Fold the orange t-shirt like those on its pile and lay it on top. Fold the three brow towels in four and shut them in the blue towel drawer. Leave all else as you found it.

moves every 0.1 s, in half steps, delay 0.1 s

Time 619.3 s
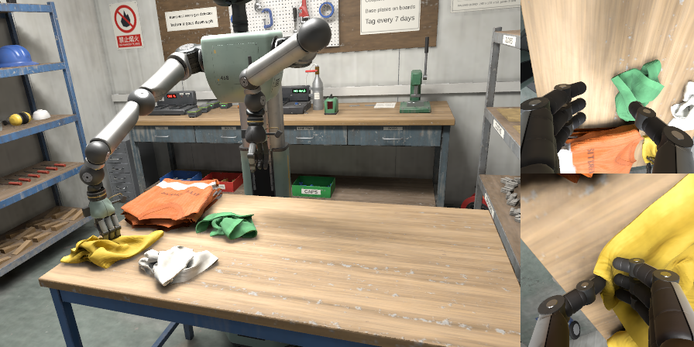C519 R355656559502600498575497434009t500489640i523515644m500516644r477517644e387551621 L490613595494598483471482406056t500538645i523465647m500464647r477464647e542504569

Rt500505499i500496500m500495500r500494500
Rt500505499i500496500r500494500
Ri500496499m500495499r500495500
Rt500505498m500494499r500495500
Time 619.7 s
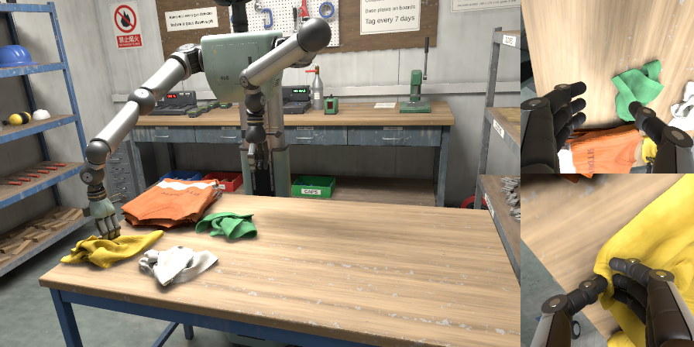C519 R356656559501600498575498434004t500492641i523511645m500514645r477512643e387551621 L490613595494598483470482406056t500538645i523465647m500464647r477464647e542504569

Rt500506498i500497500
Ri500498500r500497501
Ri500498500m500494499
Rt500507497i500498499m500493498r500497500
Rr500497500
hold
Ri500498500r500498501
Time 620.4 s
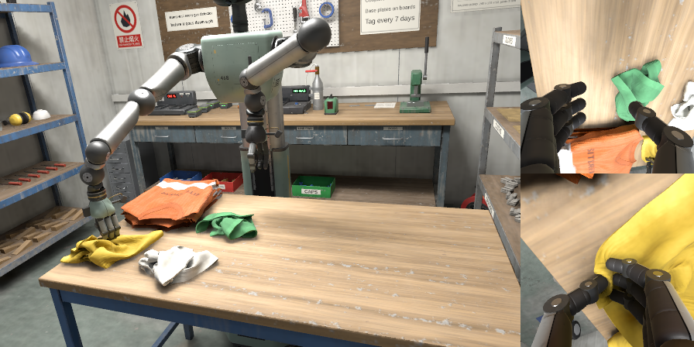C519 R355656560501600498575498434003t500493641i523507644m500513645r477507643e388551621 L490613595494598483471482406056t500538645i523465647m500464647r477464647e542504569

hold
Rt500507497m500492498
R501504514
R504492509t500508497r500498501
R508476503
R509460496i500499500m500491498r500498500
R512448490t500508496i500498499r500498499
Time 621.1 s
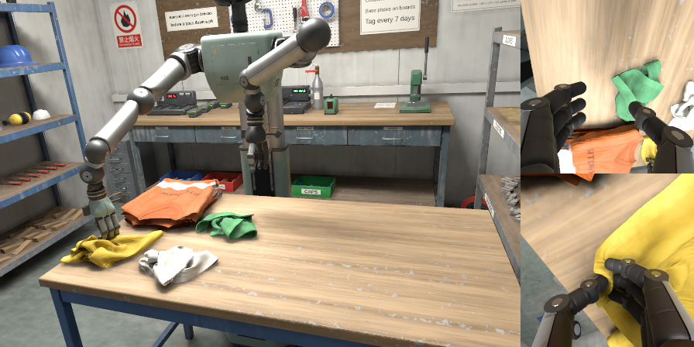C519 R356655559501600499575498434003t500493642i523506644m500513646r477506644e387549621 L490613595494598483470483406056t500538645i523465647m500464647r477464647e542504569

R515438486t500509496i500498500m500490497r500498499
R514436488
R514436492r500498500
R517438495i500499500m500490497
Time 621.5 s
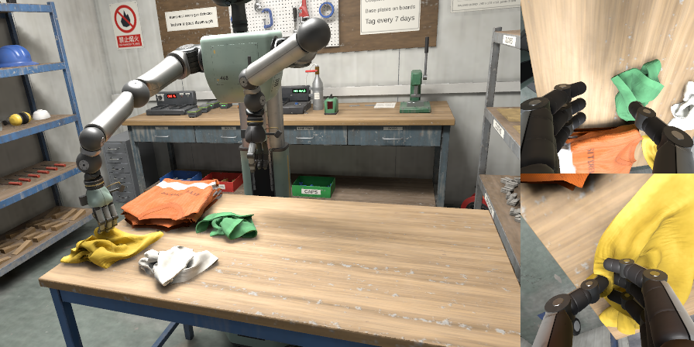C519 R358643555501600499575499434002t500493642i523505644m500513646r477505644e384542619 L490613595494598483470482406056t500538645i523465647m500464647r477464647e542504569

R518440499498496502500m500489497
R518442501493492503500t500510496i500499500
R518440501491490504500r500498499
R520440500491490504500t500510495i500498499
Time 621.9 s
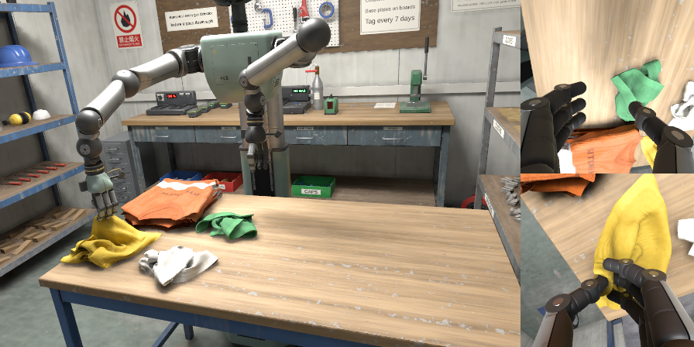C519 R361630553500600497577498436002t500493642i523504644m500513647r477504644e374532624 L490613595494598483470483406056t500538645i523465647m500464647r477464647e542504569

R523442498491490503500t500510495m500488496r500497499
R525442498491490503500
R525440498493490505500i500499500e486464512
R525440498493492505500e490464508
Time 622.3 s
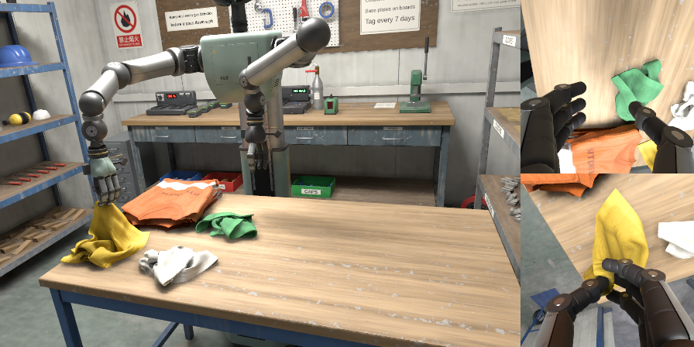C519 R365618552498599490582496443002t500494643i523503643m500514647r477503644e365525630 L490613595494598483470482406056t500538645i523465647m500464647r477464647e542504569

R527438499491492503500e490464510 Le502500500
R527438499491490503500t500511495i500499500e490458510
R525440498491490504500e497458506
R527440497493490505500m500487496
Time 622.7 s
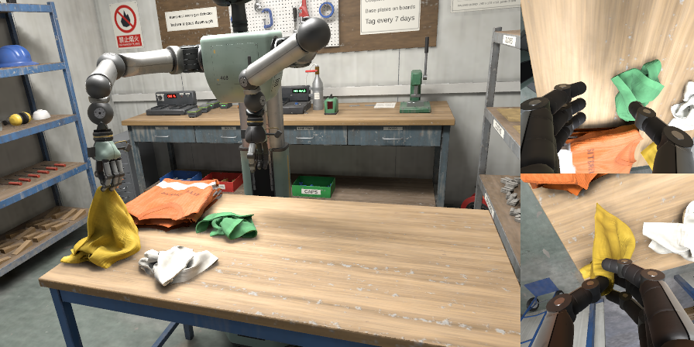C519 R370605551496599484586495449002t500494643i523502644m500514647r477503644e361516634 L490613595495598483471483406056t500538645i523465647m500464647r477464647e542503569

R528442501493490505500
R529440499491490503500i500499500e498458510
R528444501491490503500r500498499e501458508
R529442499493490505500m500486495e503466507
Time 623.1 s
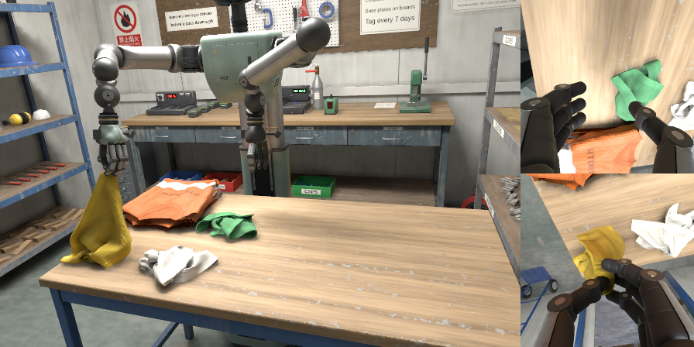C519 R376592550494597477589495455002t500494643i523502644m500514648r477503644e360508636 L490613595494598483470482406056t500538645i523465647m500464647r477464647e542504569

R531442499493492505500e506468503
R533442500493492503500e509458504
R536440502493492503500e509458506
R540438505493492505500e511460504
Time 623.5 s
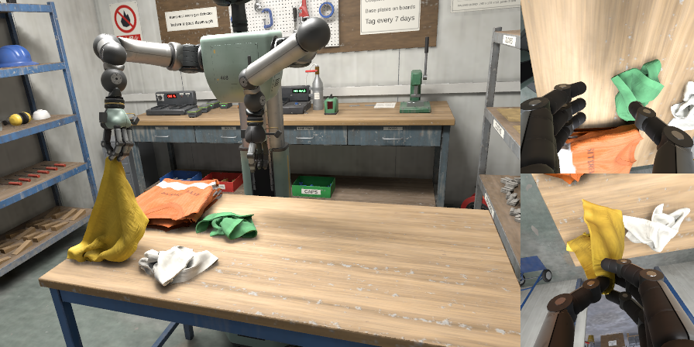C519 R382580550493595471592495462002t500494643i523502644m500514648r477503644e361499638 L490613595495598483471483406056t500538645i523465647m500464647r477464647e542504569

R541436507491494504500e515452505
R541436507493494505500e517452505
R543434510493492503500e515460505
R545434508493492503500e517456507
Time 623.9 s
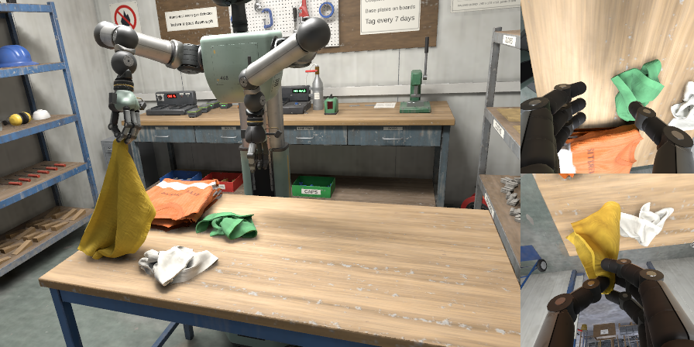C519 R391567550491593465594496467002t500495643i523502644m500514648r477503644e363489640 L490613595495598483470483406056t500538645i523465647m500464647r477464647e542504569

R543438508493492505500e523450508
R543440510493492505500i500499499e521456508
R543442512491494503500e517468507
R541444509491494503500e515472507
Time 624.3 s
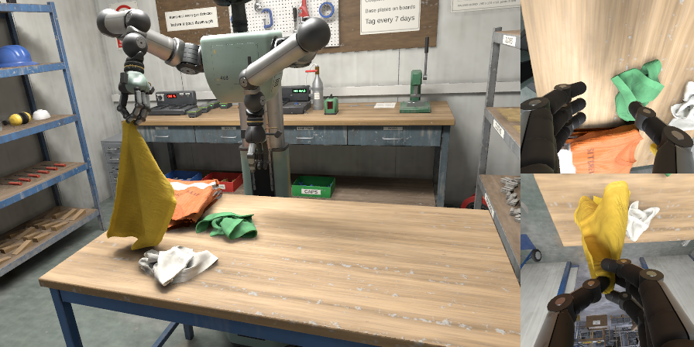C519 R400553552491591460596497473002t500495643i523502644m500514648r477503644e367479643 L490613595494598483471483406056t500538645i523465647m500464647r477464647e542504569

R537450511493492505500r500498500e519468508
R535452510493492505500e522460512
R531458510493492503500e518468511
R527462507491492503500r500498499
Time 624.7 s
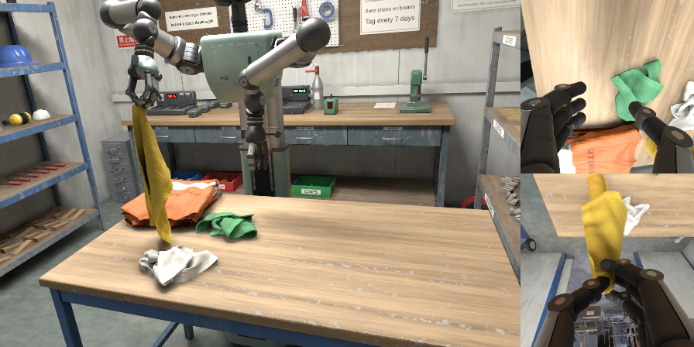C519 R408542553491588454598499478002t500495643i523501643m500514648r477502644e371471646 L490613595494598483470482406056t500538645i523465647m500464647r477464647e542504569

R521470506491494504500t500511495
R515478507493494503500
R509488506496496501500
Ri500499500m500485495r500498499
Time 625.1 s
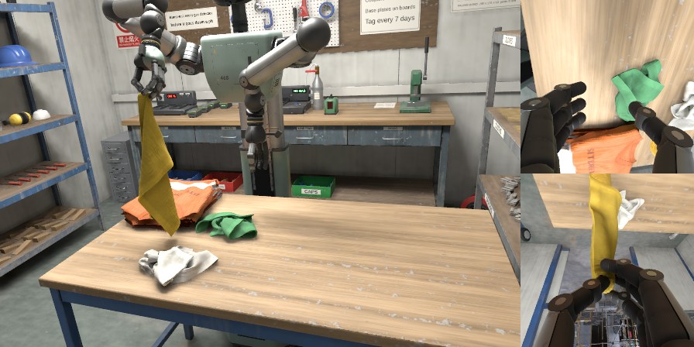C519 R413536554491585449599500483002t500495643i523501643m500514648r477502644e372468648 L490613595494598483470482406056t500538645i523465647m500464647r477464647e542504569

hold
hold
Rt500511494
hold
